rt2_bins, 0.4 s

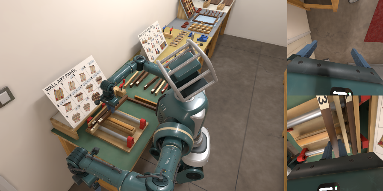R 468 -50 134, -1 -1 -100, 94 -33 0, 19. L 370 448 230, 0 0 -100, -90 43 0, 110. Base. Camera 69 730 1059, 17 -71 -68, -97 -23 1

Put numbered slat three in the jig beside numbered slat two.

0 133 137 124 128 127 139 254 128 128 128 128 128 128 0 128 128 128
